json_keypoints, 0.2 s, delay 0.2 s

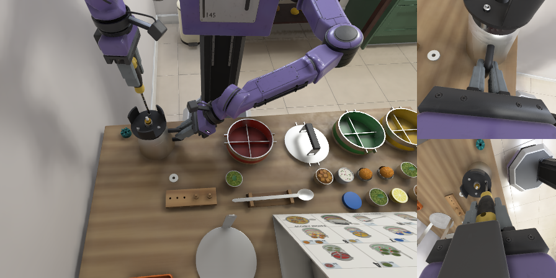R 498 -240 285, 0 1 -100, -100 5 0, 33. L 522 -150 62, 10 -76 -64, -99 -13 0, 14. Base. Camera 895 -59 674, -50 0 -87, -2 100 1
{"right": {"points": [497.7, -241.6, 405.1, 524.5, -241.7, 285.1, 471.7, -239.0, 285.0]}, "left": {"points": [510.1, -59.3, 139.4, 505.6, -152.4, 61.9, 539.0, -148.0, 62.0]}, "base": [0.0, 0.0, 0.000]}

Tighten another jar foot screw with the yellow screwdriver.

{"right": {"points": [497.2, -240.5, 409.3, 513.5, -225.9, 289.4, 481.3, -254.5, 289.3]}, "left": {"points": [510.1, -59.0, 138.7, 512.3, -151.5, 61.6, 532.1, -148.8, 61.6]}}
